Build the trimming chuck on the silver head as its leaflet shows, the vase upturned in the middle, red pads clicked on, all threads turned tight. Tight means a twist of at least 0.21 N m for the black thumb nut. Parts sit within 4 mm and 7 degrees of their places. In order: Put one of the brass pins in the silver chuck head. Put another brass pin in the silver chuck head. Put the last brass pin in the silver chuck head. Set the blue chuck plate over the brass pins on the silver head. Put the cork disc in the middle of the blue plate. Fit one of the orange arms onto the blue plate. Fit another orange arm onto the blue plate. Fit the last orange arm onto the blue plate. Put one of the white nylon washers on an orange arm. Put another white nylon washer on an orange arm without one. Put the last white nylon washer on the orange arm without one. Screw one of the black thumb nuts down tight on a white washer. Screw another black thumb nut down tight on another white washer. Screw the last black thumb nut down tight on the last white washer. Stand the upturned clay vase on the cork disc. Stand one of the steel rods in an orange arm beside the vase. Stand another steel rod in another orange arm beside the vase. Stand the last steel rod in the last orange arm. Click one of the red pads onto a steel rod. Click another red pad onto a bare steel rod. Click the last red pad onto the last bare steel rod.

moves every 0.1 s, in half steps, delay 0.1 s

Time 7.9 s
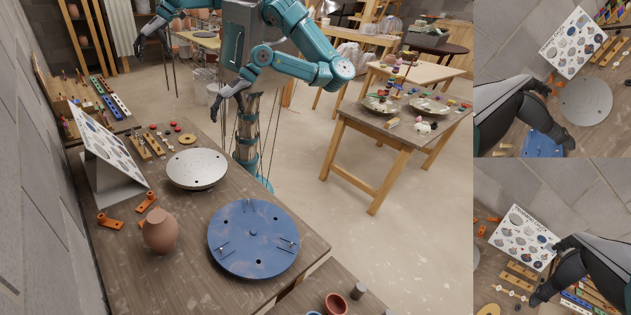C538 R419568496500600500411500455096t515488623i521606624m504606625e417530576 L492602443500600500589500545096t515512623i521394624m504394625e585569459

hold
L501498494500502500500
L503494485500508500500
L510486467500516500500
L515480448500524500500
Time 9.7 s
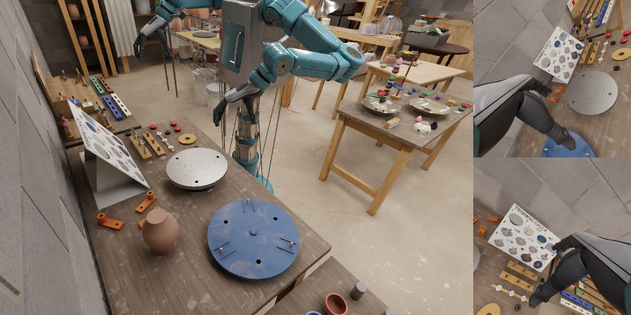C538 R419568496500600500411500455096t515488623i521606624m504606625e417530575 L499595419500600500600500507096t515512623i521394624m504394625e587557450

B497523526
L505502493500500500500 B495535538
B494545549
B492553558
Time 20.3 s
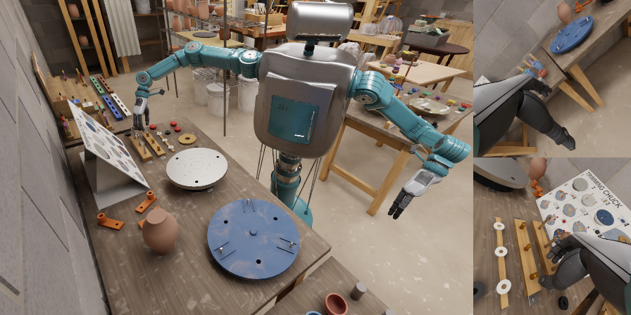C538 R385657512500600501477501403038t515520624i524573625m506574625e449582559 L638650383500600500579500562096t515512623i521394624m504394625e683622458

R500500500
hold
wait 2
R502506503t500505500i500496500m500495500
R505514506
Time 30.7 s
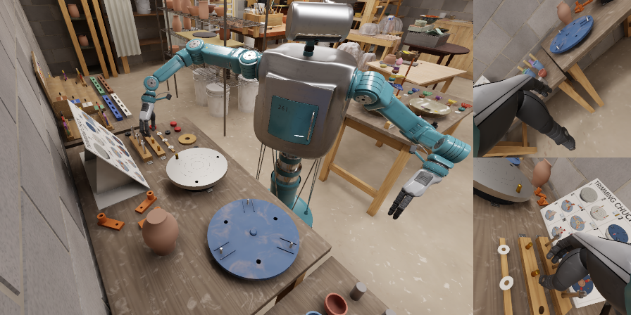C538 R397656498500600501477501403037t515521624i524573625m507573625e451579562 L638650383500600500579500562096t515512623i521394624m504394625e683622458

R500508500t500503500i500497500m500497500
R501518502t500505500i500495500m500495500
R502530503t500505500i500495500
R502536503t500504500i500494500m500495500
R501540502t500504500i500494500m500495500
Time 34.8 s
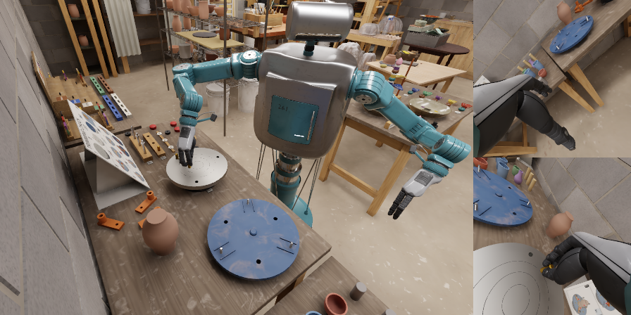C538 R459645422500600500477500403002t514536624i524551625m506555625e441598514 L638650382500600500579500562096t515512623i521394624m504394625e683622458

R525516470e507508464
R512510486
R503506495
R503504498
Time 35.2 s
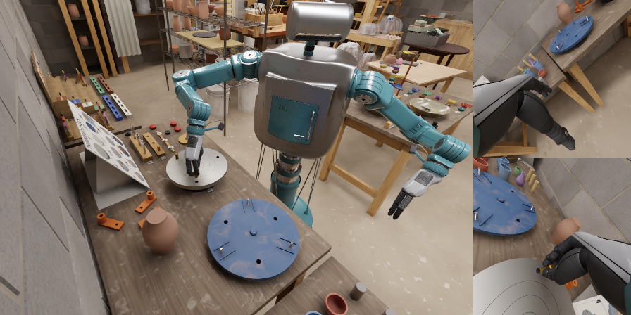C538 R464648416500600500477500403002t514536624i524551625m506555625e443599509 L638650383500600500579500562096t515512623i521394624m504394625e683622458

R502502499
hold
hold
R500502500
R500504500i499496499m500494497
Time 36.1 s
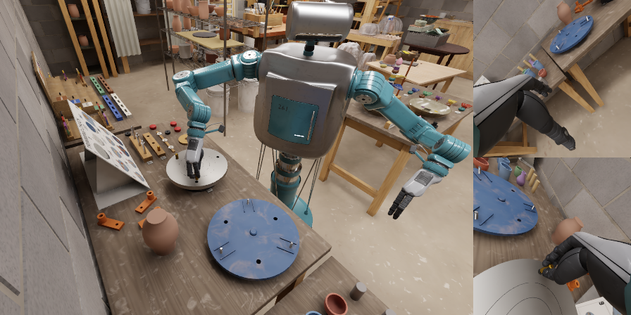C538 R464650416501600500477501403002t514536624i524551626m507555625e443600508 L638650383500600500579500562096t515512623i521394624m504394625e683622458

R499510498
R500510500
R500512500
R500510500
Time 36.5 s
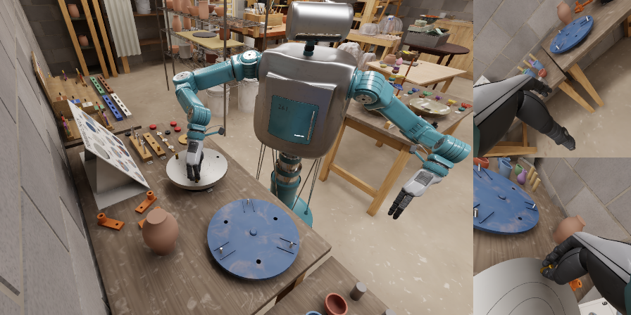C538 R464652416501600500477501403002t514536624i524551626m507555625e443601508 L638650383500600500579500562096t515512623i521394624m504394625e683622458

R500510500
R503512500t501506499i499498499m499495498
R503510500
R503508500
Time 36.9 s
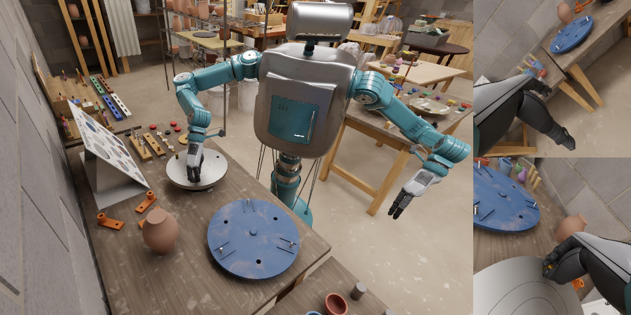C538 R464655416500600500477500403003t514535624i524551626m506555625e444602508 L638650383500600500579500562096t515512623i521394624m504394625e683622458

Rt502507498
hold
R501502502i499497499
Rt501508497
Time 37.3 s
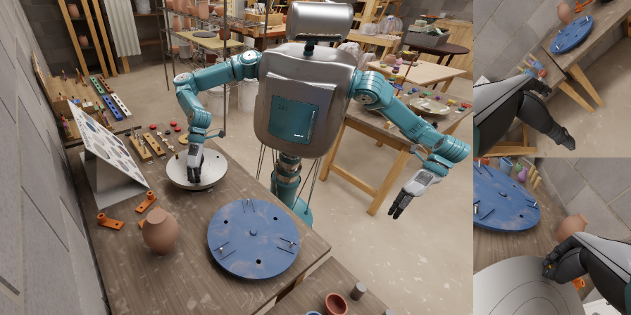C538 R464655416500600500477500403003t515536624i524551626m506555625e444602508 L637650383500600500579500562096t515512623i521394624m504394625e683622458

Rt501509497i499496498m500494497
Rt501505499i499498499m500497499
Rt500500501i500501500m500499500
Rt500499500m500501500
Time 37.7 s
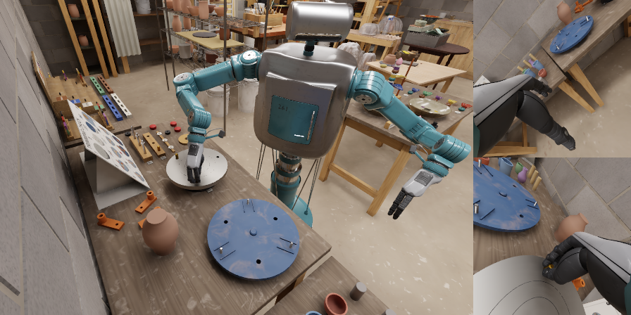C538 R464655416500600500477500403003t515535624i524552625m506556625e444602508 L638650383500600500579500562096t515512623i521394624m504394625e683622458

Rt500498500i500502500m500502500
Rt500498500i500502500m500502500
Rt500497500i500503500m500503500
Rt500492500i500513500m500509500
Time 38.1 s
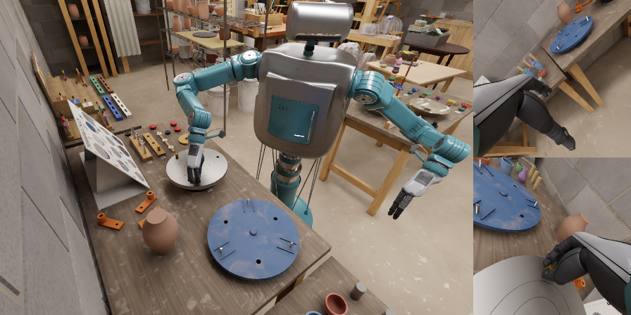C538 R464655416501600500477501403008t514533625i524554625m506558625e444602508 L638650383500600500579500562096t515512623i521394624m504394625e683622458

Rt500493500m500509500
Rt501496500m500506500
hold
hold
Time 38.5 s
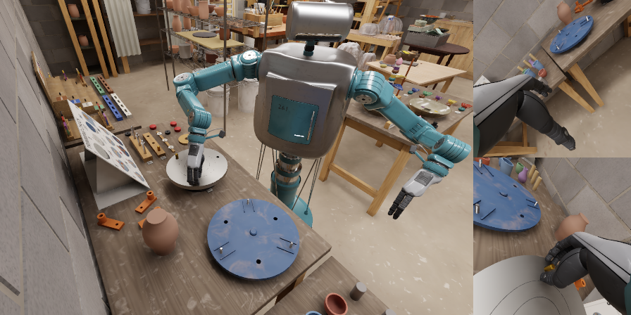C538 R464655416501600500477500403025t515527625i524566625m506567625e444602508 L638650383500600500579500562096t515512623i521394624m504394625e683622458

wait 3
R499494498t500495500i500505500m500505500
R498486501t500494500i500507500m500507500
R495472507500498500500
R488460514500494500500t500497500
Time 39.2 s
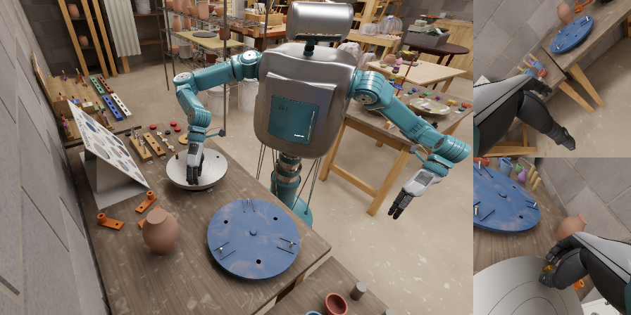C538 R464652416501600500478500403036t515522625i524572625m506573625e443601509 L638650382500600500579500562096t515512623i521394624m504394625e683622458

R473456531500486500500
R458460551500478500500
R442470569500470500500
R432478579500464500500
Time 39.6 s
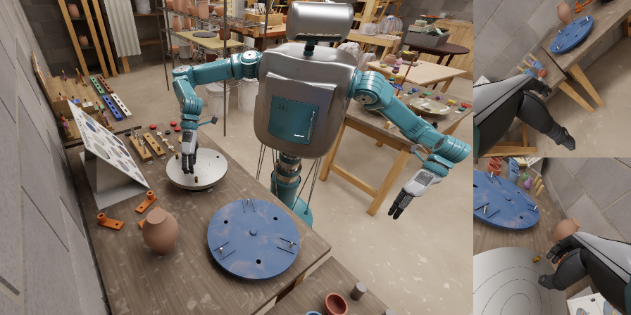C538 R456644426500600500493500400038t515521624i524573625m506574625e440595521 L638650383500600500579500562096t515512623i521394624m504394625e683622458

R427484585500462500500
R427486585500460500500
R428492587500460500500
R427500585500460500500
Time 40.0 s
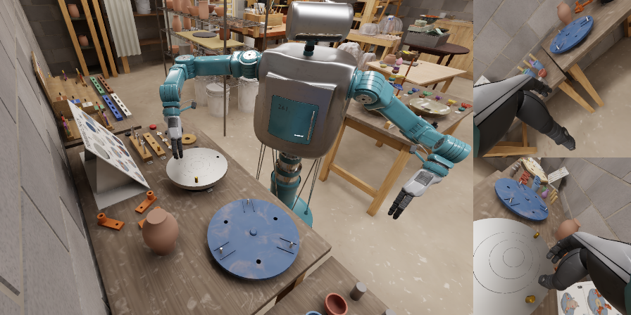C538 R440641444500600500521500402038t515521624i524573625m506574625e441588538 L638650383500600500579500562096t515512623i521394624m504394625e683622458

R427512585502460499500
R429522584502462499500
R430530583501462502500
R430534583501462502500
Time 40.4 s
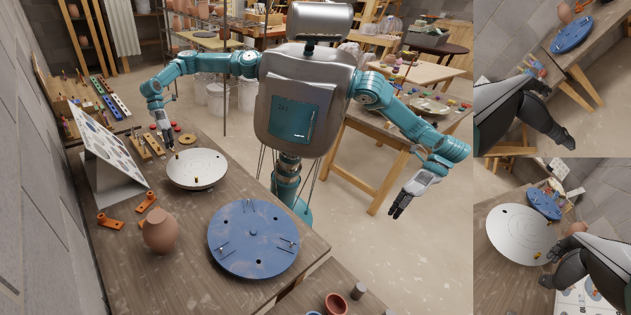C538 R425645462500600500547500412038t515521624i524573625m506574625e443587545 L638650383500600500579500562096t515512623i521394624m504394625e683622458

R432536582500462500500
R435538576500464500500
R445536563501468502500
R460534549501476502500e493512472
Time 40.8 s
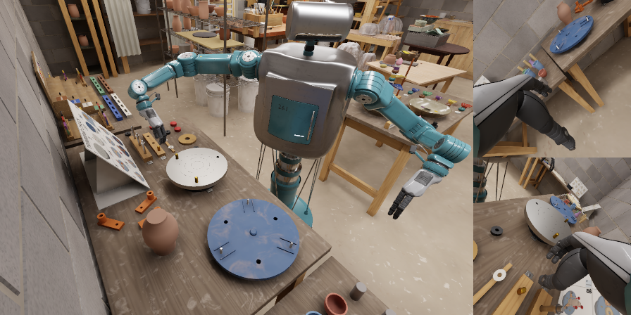C538 R412652478500600499567499426038t515521624i524573625m506574625e442590541 L638650383500600500579500562096t515512623i521394624m504394625e683622458

R475524530501486502500
R487514513501494502500
R497510505
R498506501503498500500
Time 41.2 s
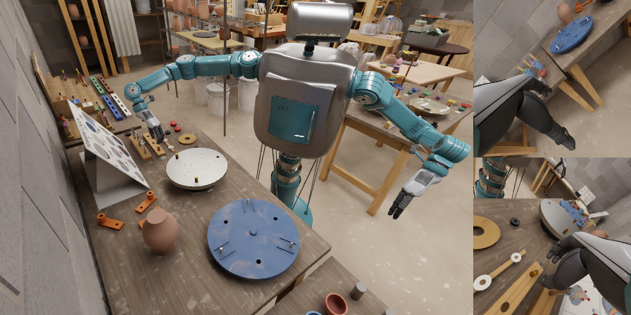C538 R408656482500600499572499431038t515521624i524573625m506574625e442591538 L638650383500600500579500562096t515512623i521394624m504394625e683622458

R498504501
hold
hold
hold
R501506502t500506500i500495500m500495500
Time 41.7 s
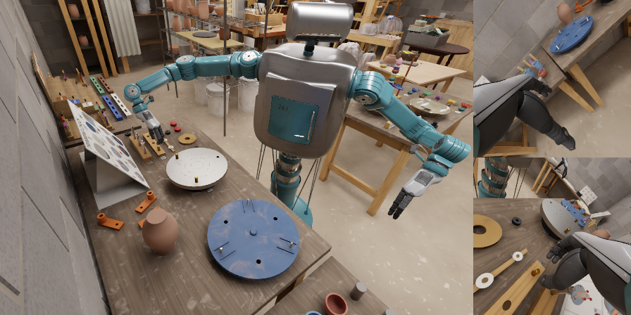C538 R408657483500600500573500431038t515521624i524573625m506574625e441592538 L638650383500600500579500562096t515512623i521394624m504394625e683622458

R501514502
R502528503t500506500i500494500m500495500
R502536503498500501500t500505500i500494500m500495500
R501540502t500505500i500494500m500495500
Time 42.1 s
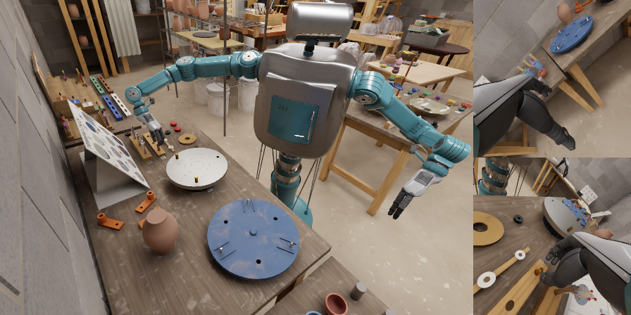C538 R409662483500600500573500431025t515527625i524566626m506568626e442593537 L638650383500600500579500562096t515512623i521394624m504394625e683622458

R500536500t500504500i500494500m500495500
R500528500t500504500i500494500m500495500
R500516500t500505500i500494500m500495500
R500508500t500505500i500494500m500494500
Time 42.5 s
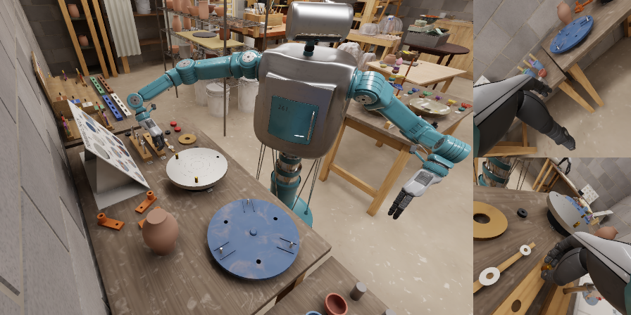C538 R408668483500600500573500431012t515533625i524559626m506561626e442596536 L638650383500600500579500562096t515512623i521394624m504394625e683622458

Rt500505500i500494500m500494500
Rt500505500i500494500m500494500
Rt499500500m500494500
Rt500504498i499497498m500498498
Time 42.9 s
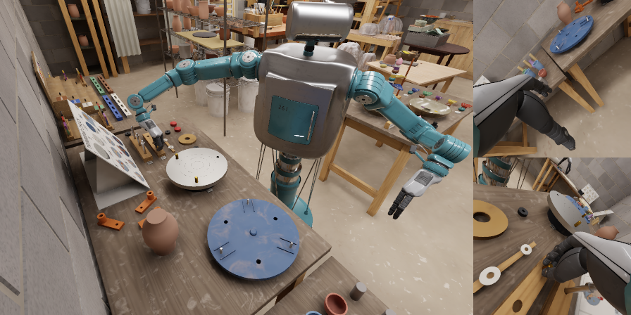C538 R409668483500600500573500431004t515535625i525554626m506556627e442596535 L638650383500600500579500562096t515512623i521394624m504394625e683622458

Rt501509497i498497498m500498498
Rt501514495i499497498m500497497
Rt501512496
Ri499494498m500495497
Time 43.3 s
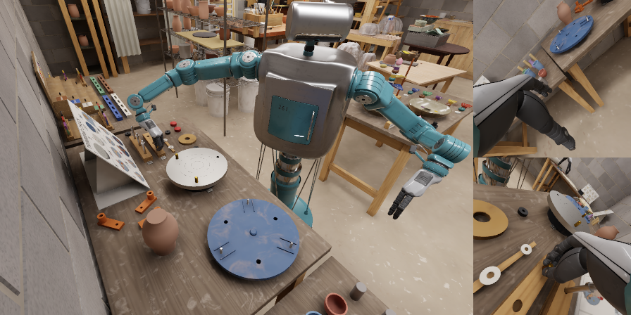C538 R408668483500600500573500431002t516538624i524554625m506557626e442596535 L638650383500600500579500562096t515512623i521394624m504394625e683622458

R500494500t500509497m500494497
R500484500
R502462499
R506446498
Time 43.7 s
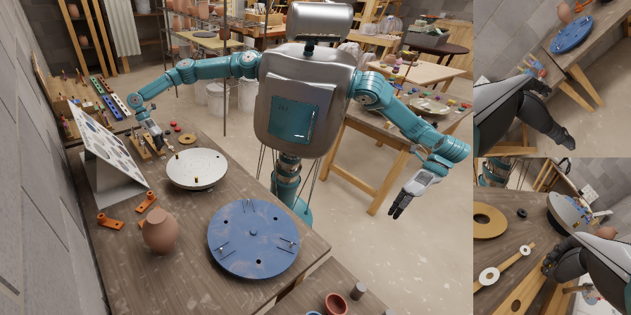C538 R409665483500600499573500431002t516538624i524553625m507557625e442594537 L638650383500600500579500562096t515512623i521394624m504394625e683622458

R519434495
R536430487
R558436477
R577448472
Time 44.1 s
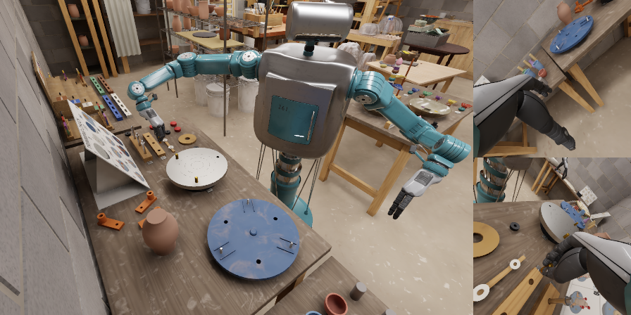C538 R416651480499600500573500431002t516538624i524553625m507556625e443588545 L638650383500600500579500562096t515512623i521394624m504394625e683622458

R589458468
R596464463
R598468463
R598474463
